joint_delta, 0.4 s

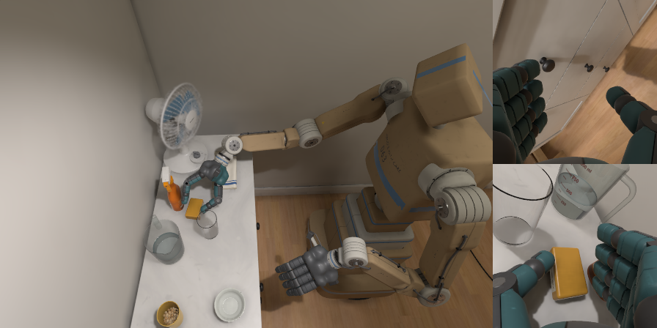R joints 64 5 44 51 -53 12, 844 55 866, 56 67 -49, 82 -35 45, 56, tips 0 -43 180, 43 40 184, 14 40 184, -14 40 184, -43 40 184. L joints -3 22 134 16 -87 45, 471 304 734, 61 0 -79, -68 -51 -52, 89, tips 0 59 181, 43 -56 184, 14 -56 184, -14 -56 184, -43 -56 184. Torso joints 377. Camera 647 611 1809, -1 -61 -79, -100 3 -2

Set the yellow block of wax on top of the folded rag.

R504499467517519473501t500500500i500500501m500500501r500500501l500500501 L500500500500500500501t500501500i500500500m500500500r500500500l500500500
